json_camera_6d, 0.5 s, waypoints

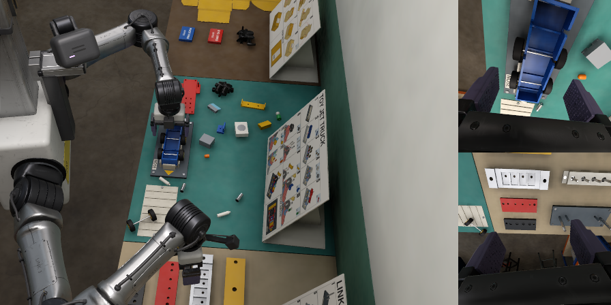R -96 255 1231, -5 63 77, 17 77 -62, 94. L -192 -75 1715, -5 63 78, 100 2 4, 94. Base. Camera 2194, 5 -63 -78
{"right": {"position": [-0.096, 0.255, 1.231], "rotation": [0.985, -0.098, 0.143, 0.166, 0.770, -0.616], "gripper": 0.094}, "left": {"position": [-0.192, -0.075, 1.715], "rotation": [-0.007, -0.777, 0.630, 0.999, 0.024, 0.041], "gripper": 0.094}, "base": [0.000, 0.000, 0.000]}

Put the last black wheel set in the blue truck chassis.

{"right": {"position": [-0.095, 0.256, 1.230], "rotation": [0.985, -0.098, 0.143, 0.166, 0.770, -0.616], "gripper": 0.094}, "left": {"position": [-0.237, 0.072, 1.595], "rotation": [-0.350, -0.739, 0.576, 0.936, -0.259, 0.237], "gripper": 0.094}, "base": [0.000, 0.000, 0.000]}
